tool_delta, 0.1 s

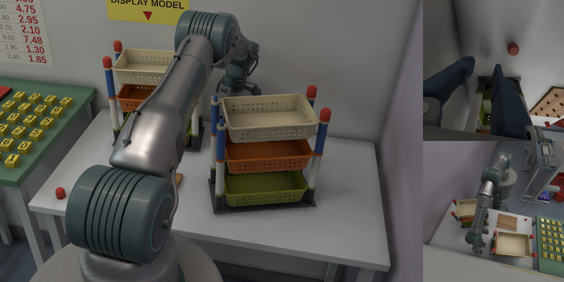R 48 781 1180, -18 98 7, -37 0 -93, 37. Base. Camera 849, 1 59 81, 100 -1 0

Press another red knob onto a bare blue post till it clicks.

R501502498500501501500 B500500500
